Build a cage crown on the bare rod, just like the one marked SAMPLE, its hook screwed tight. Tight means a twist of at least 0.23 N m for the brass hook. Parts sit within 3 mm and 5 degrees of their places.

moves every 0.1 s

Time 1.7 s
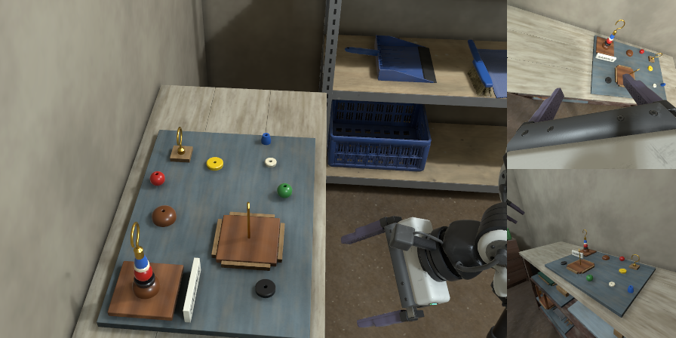C543 R533680380432570524487457589110e615715341

hold
B501498500
B504492500
B509483500
B513475500
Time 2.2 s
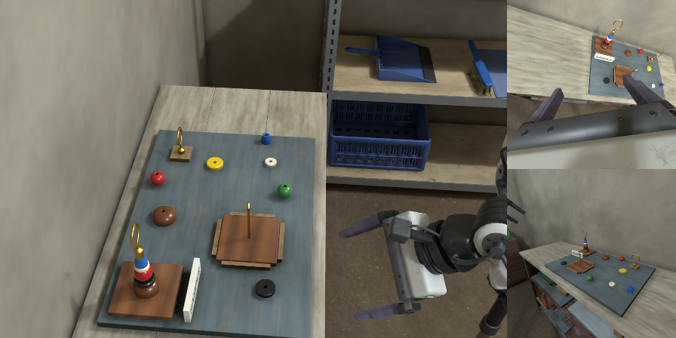C543 R533680383432569524487457589110e614715344

B517468500
B520464500
B521460500
B521459501
B521460501
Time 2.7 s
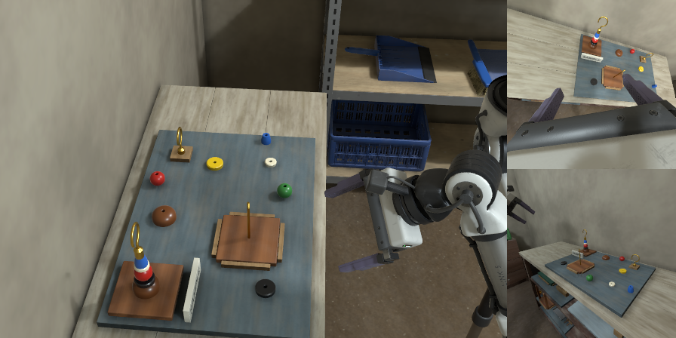C543 R529680407432570524487457589110e611715365

B520464500
B517469500
B513475500
B509482500
B505490500
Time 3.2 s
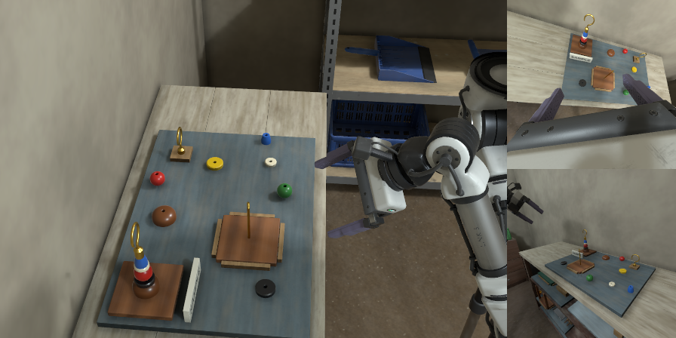C543 R527679422432570524487457589110e608715382

hold
hold
hold
hold
hold
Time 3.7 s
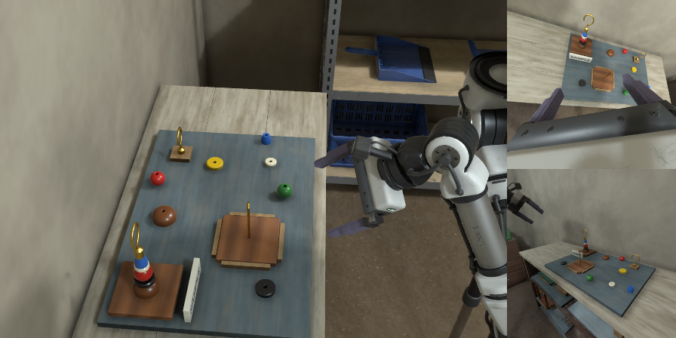C543 R527680422432570524487457589110e608715383

hold
R499500501
R493502505499501499500e501493496
R485506511498502499466e500486493
R475511519497502498500e488484492
R466515526496503497500
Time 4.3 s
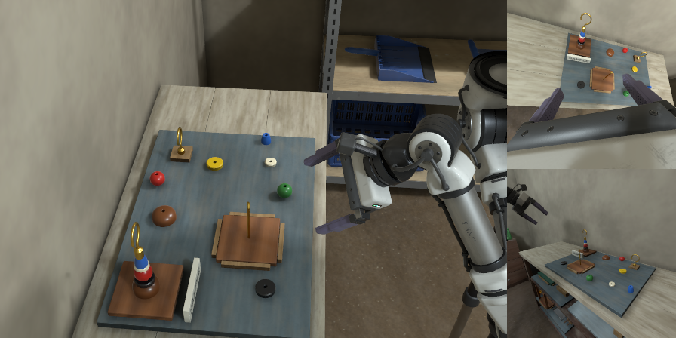C543 R523681425433571524488459590110e607711380

R460519531495504497500
R458522532494504497500
R458524532494504497500
R458524532495505497500
R458525531495505497500
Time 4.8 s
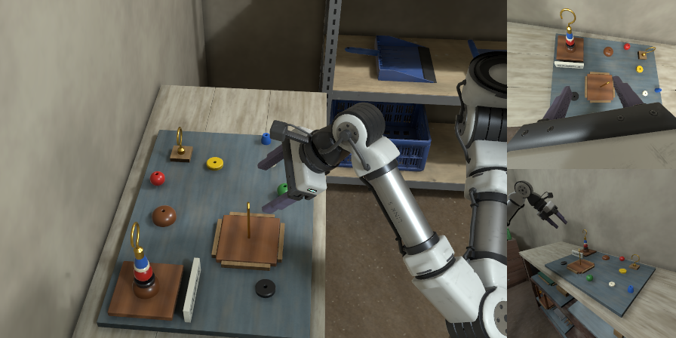C543 R503692441440577521492468595076e585705381

R458526531494504497500
R459527531494504497500
R460528530494504497500
R460529530494504497500
R460530530494504498500
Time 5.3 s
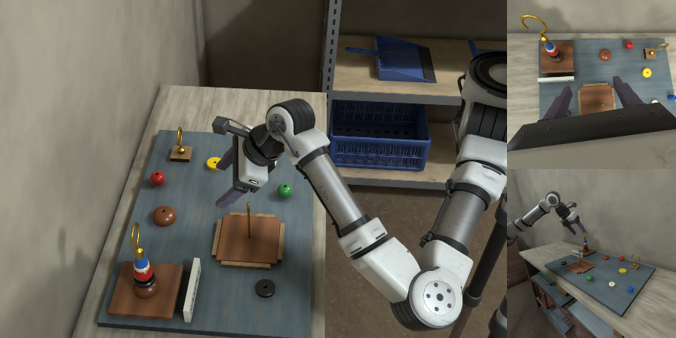C543 R482706456446583517499478598076e564701388

R460531530494504498500
R461532529494504498500
R461533528494505498500
R462534528494505498500
R463536527494504498500
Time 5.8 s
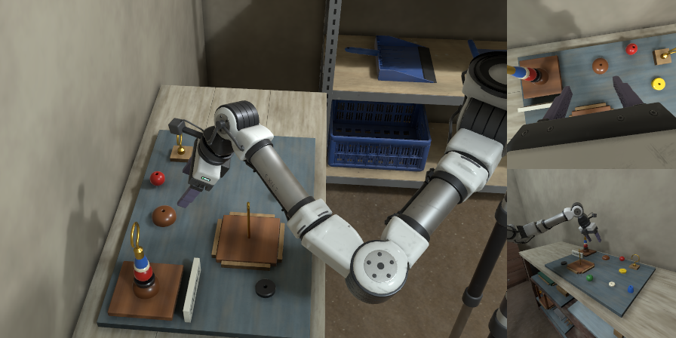C543 R462722471452587512506489599076e546700401

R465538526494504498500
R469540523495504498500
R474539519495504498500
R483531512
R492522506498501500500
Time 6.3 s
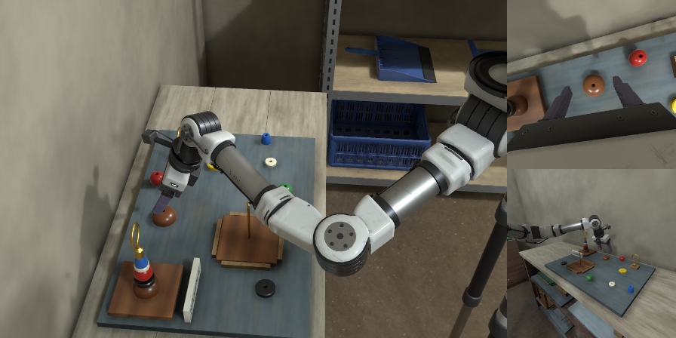C543 R447741483456590507513499599076e535701416

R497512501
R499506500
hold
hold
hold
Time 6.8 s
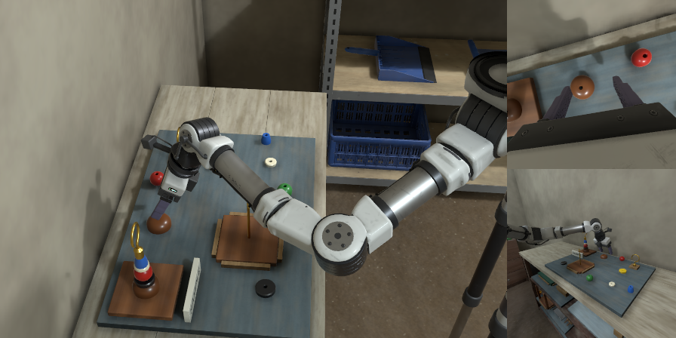C543 R445746484456589506513500599076e535702416

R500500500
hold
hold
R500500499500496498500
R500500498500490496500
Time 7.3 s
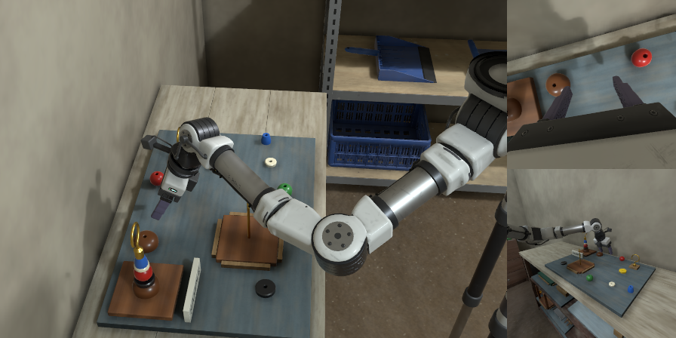C543 R446746484456590505511500599076e535702417

R500500498500482493500
R500501498500477492500
R500500497501474491500
R500500496502473491500
R500500497503473491500
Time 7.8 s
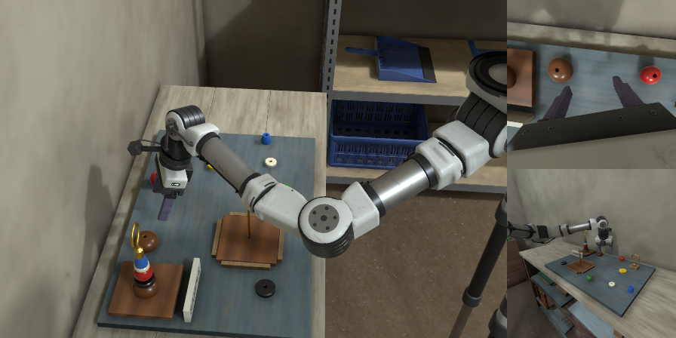C543 R445746482470595492472499596076e529700426

R501500498503473491496
R501499499504474491500
R501499499505474492500
R500499499506474493500
R500499499506473494500e496502514
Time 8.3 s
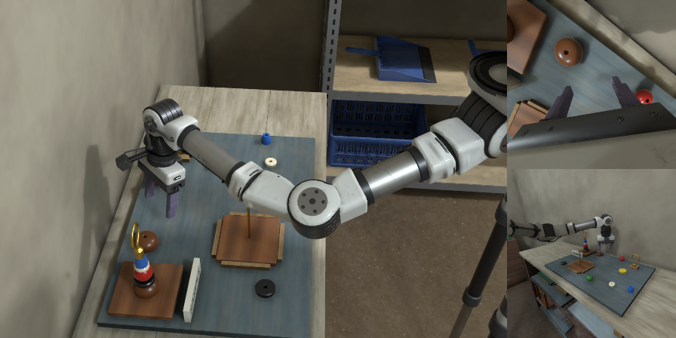C543 R446746481487599489435500576072e525698435

R500500500506474494500
R500500500507475495500
R499500500506478496500
R499500500505483497500
R499500501504488498500
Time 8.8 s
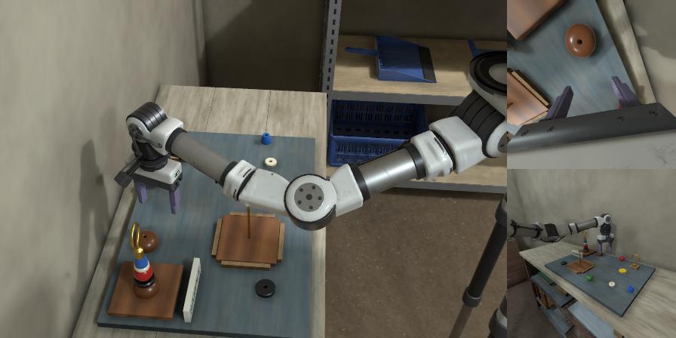C543 R446746481500600498408501539072e524699439

R499501500503491499500
R499501500502495500500
R500501500501498500500
R500501499500499500500
hold
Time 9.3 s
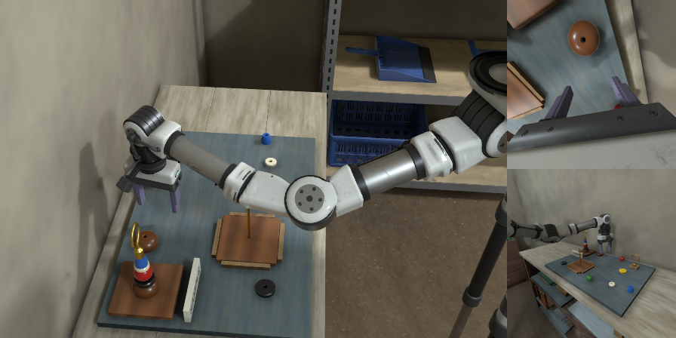C543 R445746481501600501405500530072e524700439

R500500500
hold
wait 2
R499500497498506501504
R498500493496512502500
R497499491495516502500
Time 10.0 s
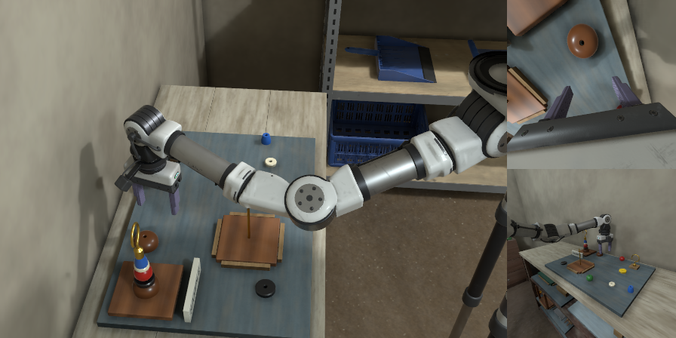C543 R445746480499600498407500538076e524699438

R497498491494517503500
R497498491494517503500
R497499491494517504500
R496498491495518504500
R496498491495518505500
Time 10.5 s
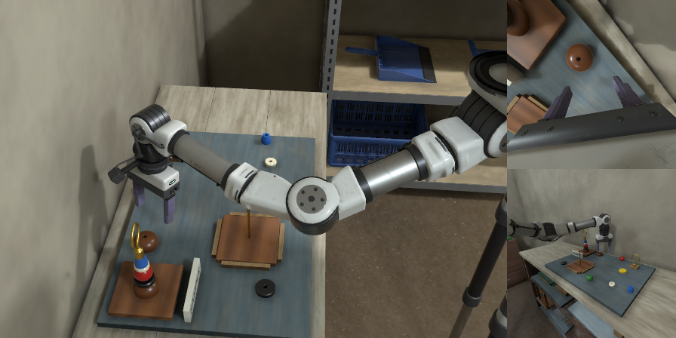C543 R443745475492599490423500564076e525697435

R496497491495517505500
R496498491496517505500
R496498492496518505500
R496498492496518506500
R496498492496517506500
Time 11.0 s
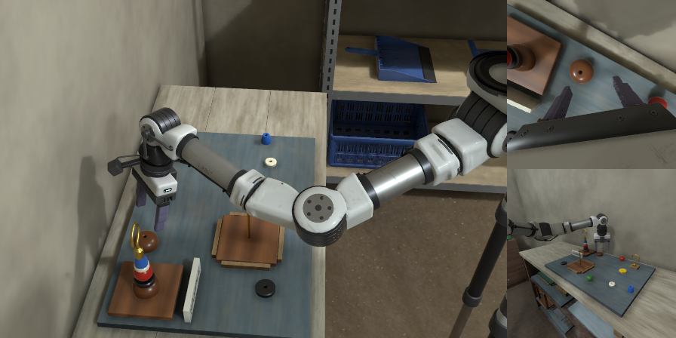C543 R441744471479597487447500585076e527697428

R496498492497517506500
R496499493498517506500
R496499493498518506500
R496499493498518506500e511506484
R496499493498517507500
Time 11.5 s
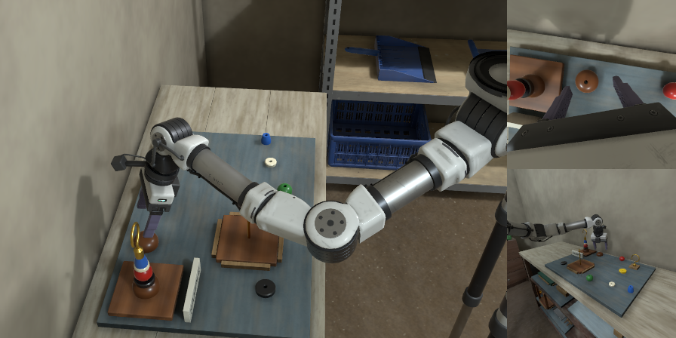C543 R439743467465593491476500597076e532698419

R496501493499517507500
R496502494499517506500
R497505495500513505500
R499507497500507503500
R499506498500503501500
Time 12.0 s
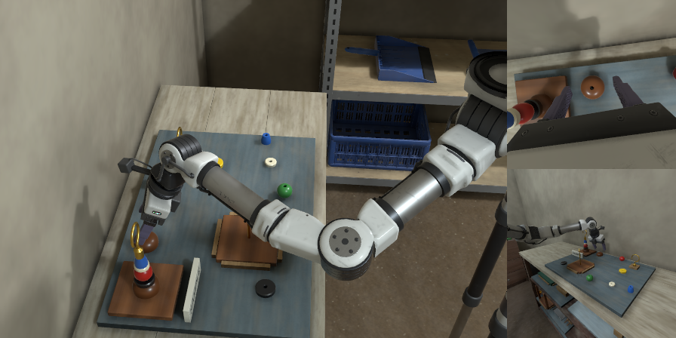C543 R437745465456590500500500600076e537701413

hold
R500501500500501500500
hold
hold
hold
R500506499
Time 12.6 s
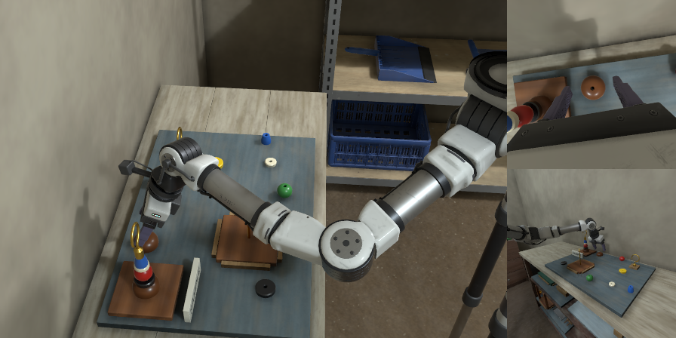C543 R437746465455590501502500600076e537702413

R501512499
R501519499
R501522499
R501519499
R500512499
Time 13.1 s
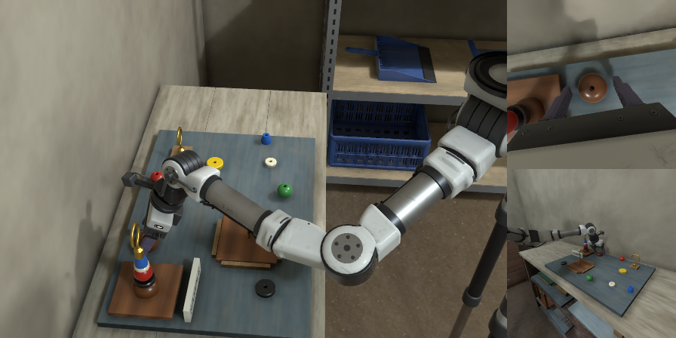C543 R438755464456590501502500600076e539706413

R500507500
hold
hold
R500500500
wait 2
R500500500500500500460
R500500500500500500460
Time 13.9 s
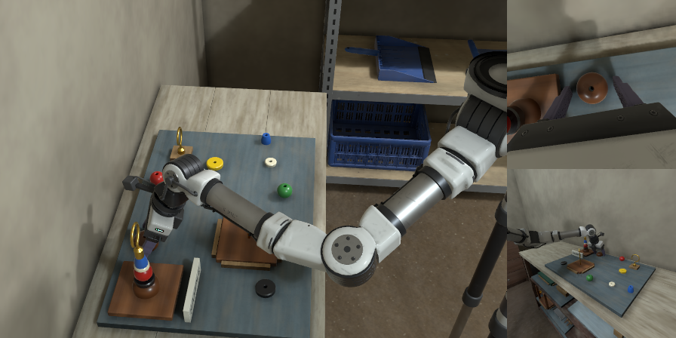C543 R438756464456590501502500600076e539706413

R500500500500500500460
R500500500500500500460
R500500500500500500460
R500500500500500500490
R500499500500500500490
R500498500500500500490
R503494500
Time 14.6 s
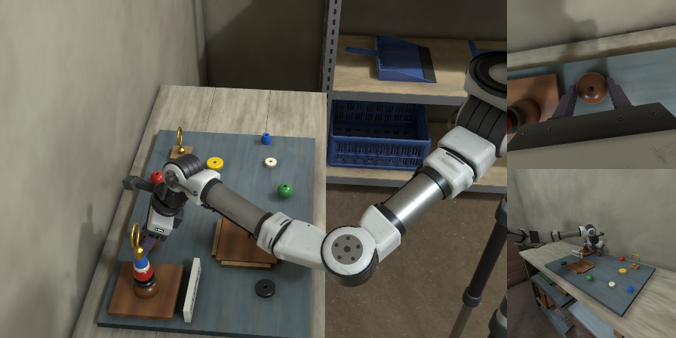C543 R438756464456590501502500600054e539706413

R509489500
R519481501
R529473502
R537467504
R541464505
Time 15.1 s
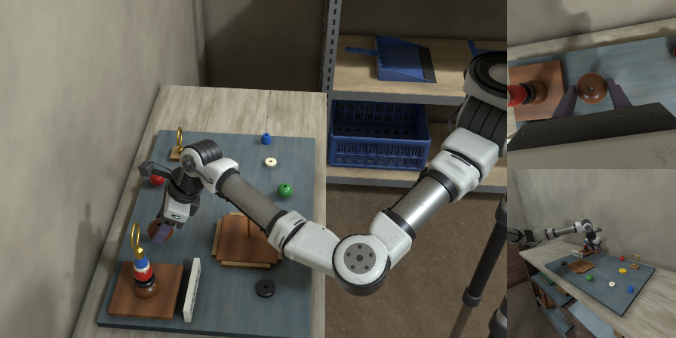C543 R449745465455589501502500600054e544705406

R543463507
R544463508
R544464509500501499500
R545466509
R544470509
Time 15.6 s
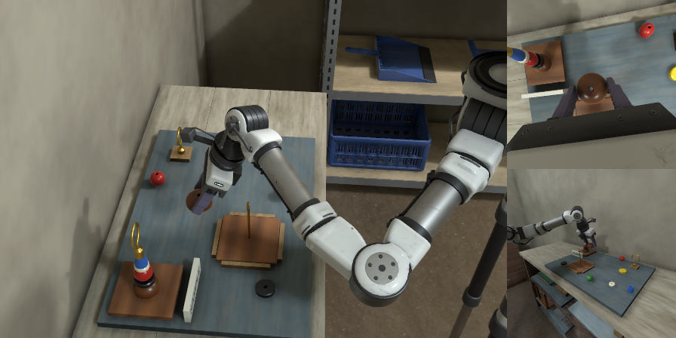C543 R471727469455589501503500600054e549700399

R542476509
R534486508e504501497
R520497505
R509504503
R504505502
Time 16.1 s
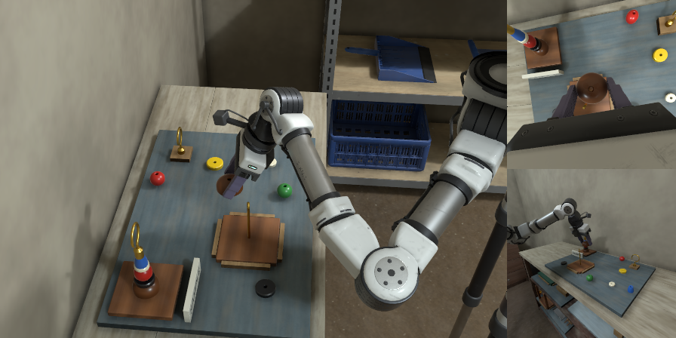C543 R485721472455589501503500600054e551701397

R502503501
R501501500
R501500500
hold
hold
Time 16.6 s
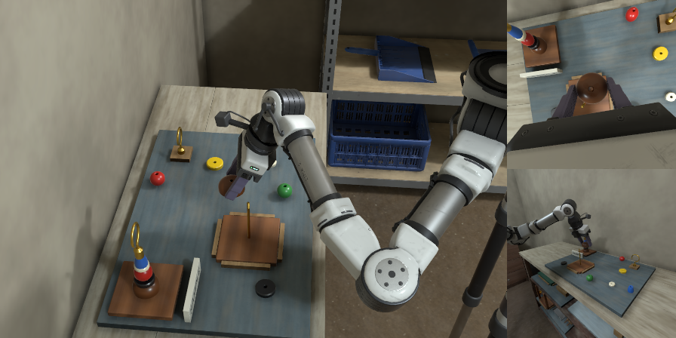C543 R486722472456590501503500600054e552701397

hold
R505500495
R512501490
R518501485
R520502483e523497482
R516504487500500500500e520491482
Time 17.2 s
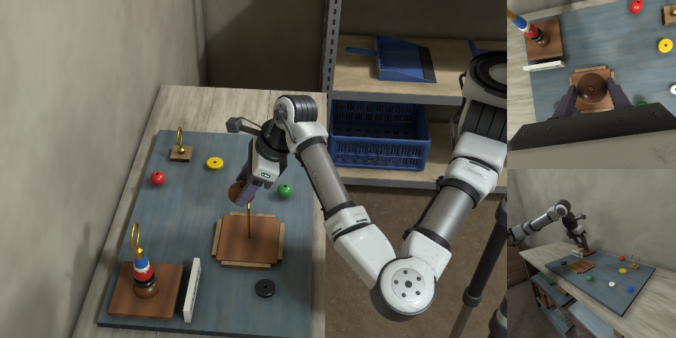C543 R492722467455589501503500600054e559702392

R510506492e513491488
R504508497e507497494
R501510498
R500514500
R500519500
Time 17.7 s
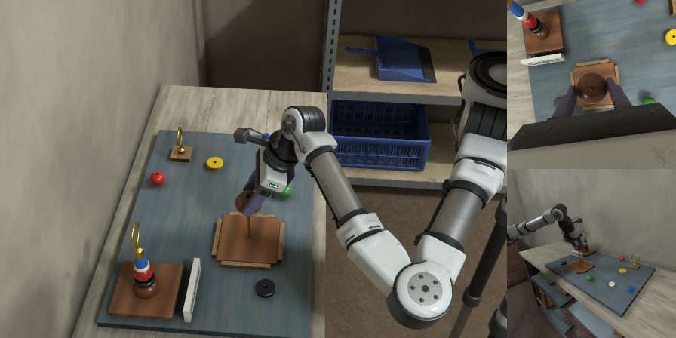C543 R495726464455589501503500600054e563701388

R500527500
R500533500
R500536500
R500536500
R500533500
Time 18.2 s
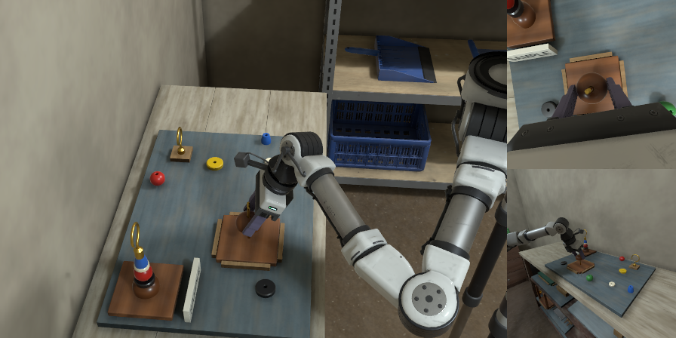C543 R495743464455589501503500600054e568708389

R500529500
R500520499
R500511500
R500505500
R500503500500500500514
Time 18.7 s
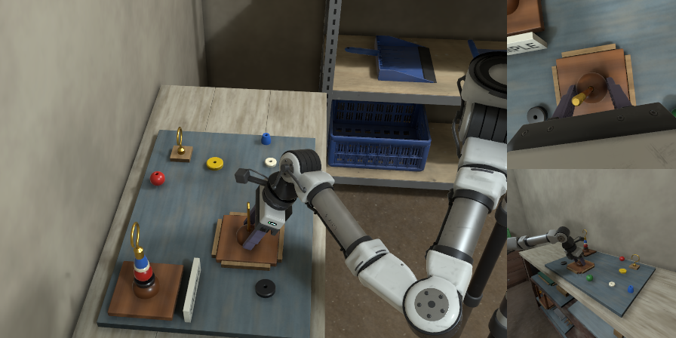C543 R495753465455589501503500600054e571712389

hold
hold
hold
hold
hold
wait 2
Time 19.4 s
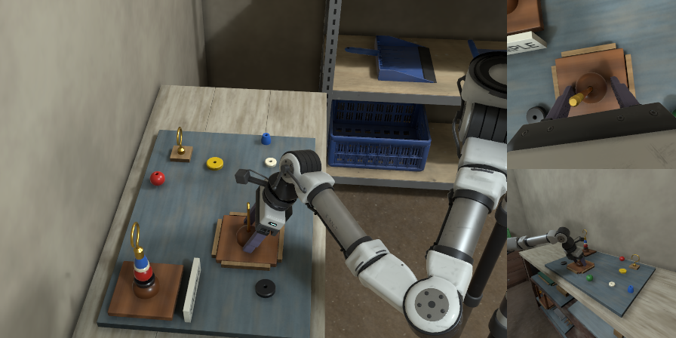C543 R495753465455589501503500600068e571712389

R506497499
R514492498
R524483493500497500500
R530478485500494499485
R527476473500491499500
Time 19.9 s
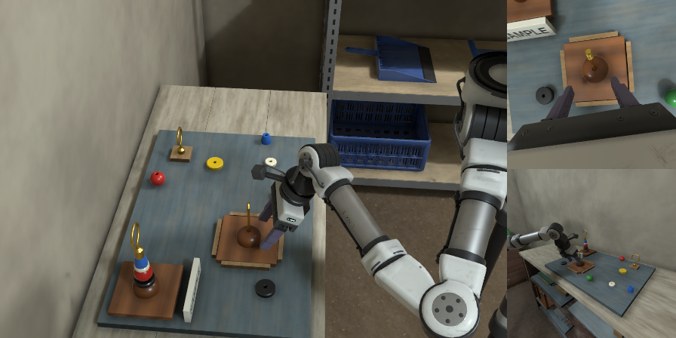C543 R505746460456590499497500600068e577710386

R519478461500489499500
R507485452500488499500e535494487
R497494449500488499500
R489505453500489499500
R487513460500490499500
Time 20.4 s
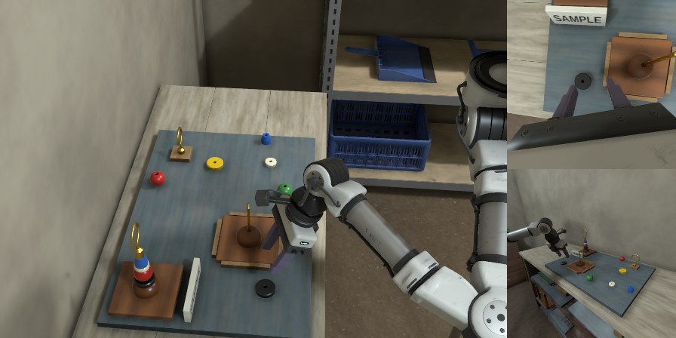C543 R505742437458590491478500597053e592707380

R491516475500493499500
R496514488500496500500
R498509497
R499504499
R499501500
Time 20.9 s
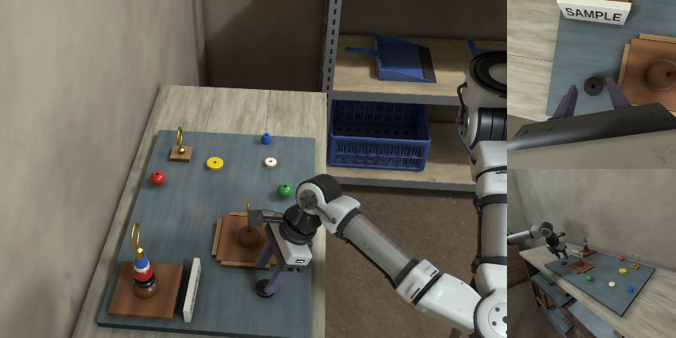C543 R503747432459590489473500596053e595709381

hold
hold
R500505500500500500509
R499511500
R499517500
R499519500
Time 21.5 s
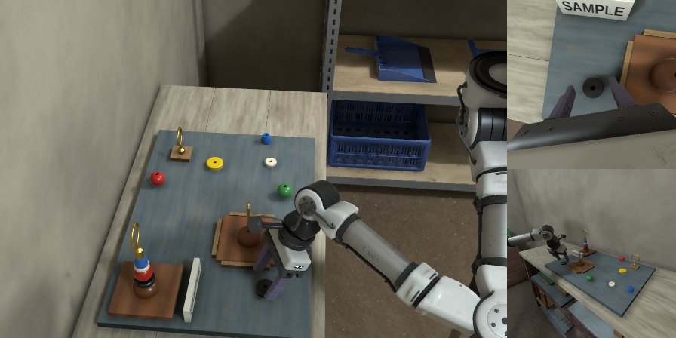C543 R503752432459590488473500596062e596710381

R499516500
R499511500
R500506499
hold
R500501500
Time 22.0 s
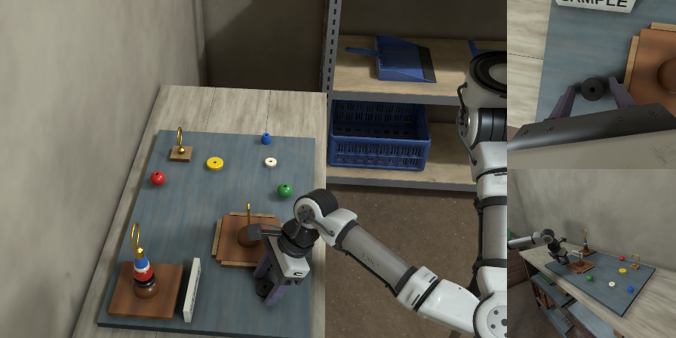C543 R502756432459590488473500596062e597712382

hold
hold
R500501500500500500460
R500500500500500500460
R500500500500500500460
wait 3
R500500500500500500460
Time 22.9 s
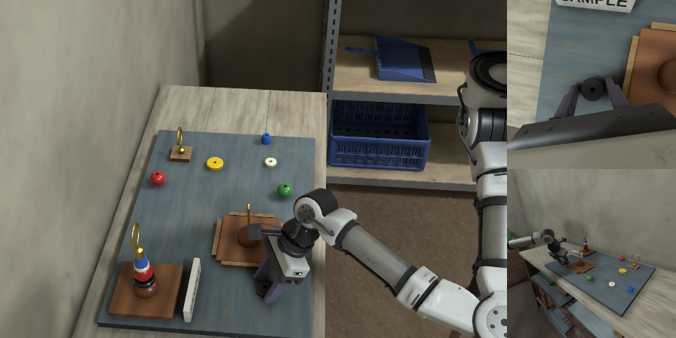C543 R503756432459590488473500596044e597712382

R500500500500500500460
R500500500500500500490
R500500500500500500490
R500500500500500500490
R500498500
R500494501
R500487502
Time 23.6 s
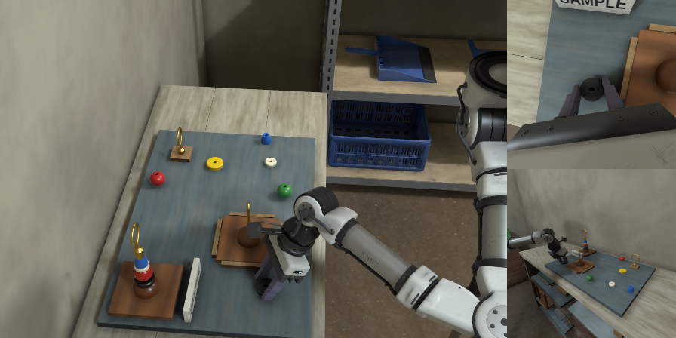C543 R503755432459590488473500596040e596712382

R498478506500501500500
R497467513500504500500
R495460521500507500500
R493457526500509500500
R492457530500510500500
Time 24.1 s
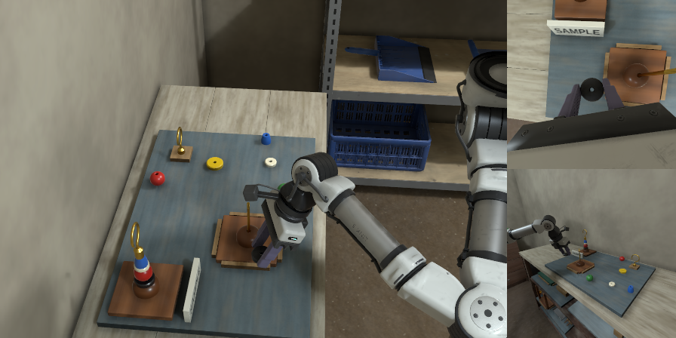C543 R500736441458590492482500598040e586705381

R492458533500510500500
R491461536500510500500
R490465539500510500500e457484512
R490474537500509500500
R492487533500507500500
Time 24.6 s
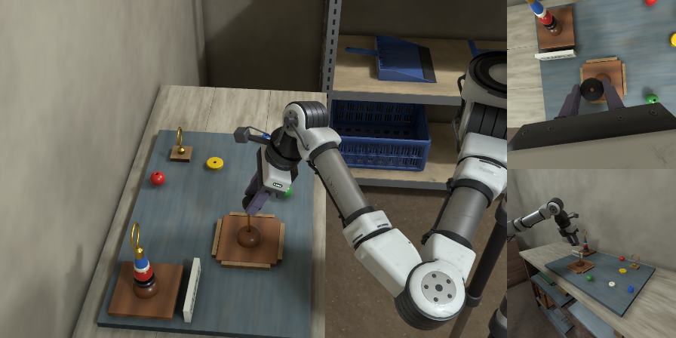C543 R496719459457590499499500600040e566696385

R494499523500505500500
R497508513501503500500
R498510505
R499507501
hold
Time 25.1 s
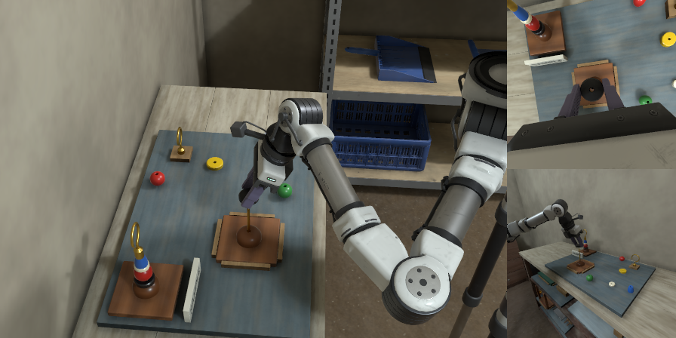C543 R494722464457590501503500600040e561696388

R500501500
hold
hold
R500504500
R500508500
R499510500
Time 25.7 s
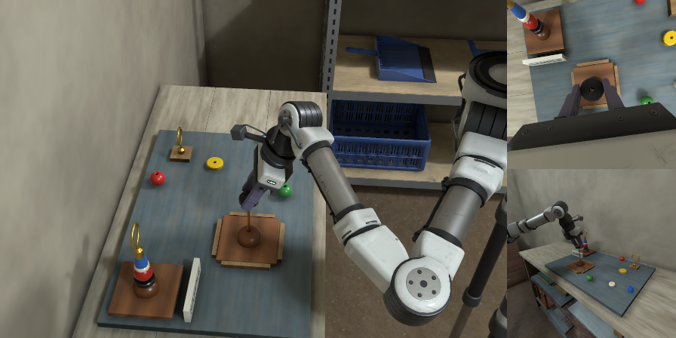C543 R494724464457590501503500600040e562697388

R499511500
R500518500
R500525500
R500531500
R500533500
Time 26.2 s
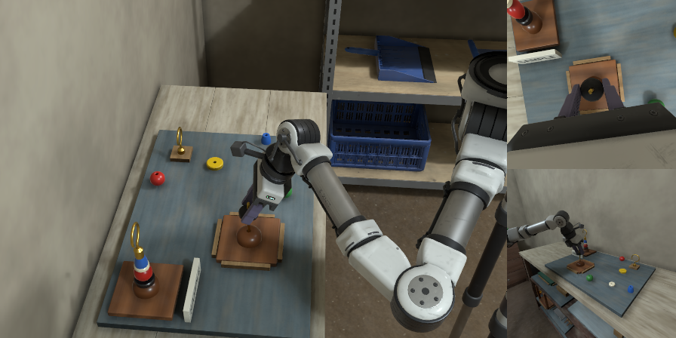C543 R494736464457590501503500600040e564702388

R500531500
R500527500
R500519500
R500511500
R500505500
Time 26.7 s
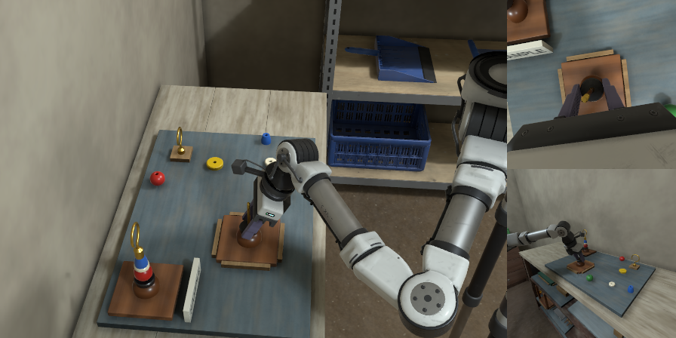C543 R494746465457590501503500600040e568707389

R500503500500500500515
hold
hold
hold
hold
hold
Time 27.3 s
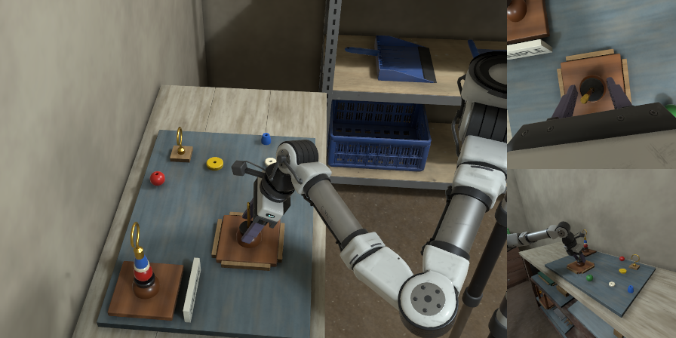C543 R494747465457590501503500600055e568708389

R499492500
R498482502
R491471508500502500500
R483465516500504500500
R472468524500505501500
